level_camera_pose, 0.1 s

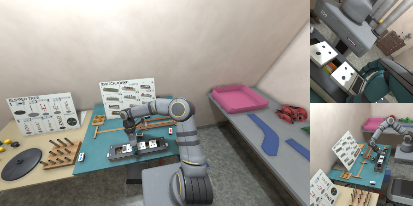R -115 633 272, 4 100 1, 17 0 -98, 55, tips 12 6 105, 18 73 105, 3 73 106. Base. Head -10 44. Camera 694, 0 69 72, 100 0 0
R471658318504600501517500402055t500500500i500500500m500500500 B500500500 E500500

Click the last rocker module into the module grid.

R471655318504600501516500401054
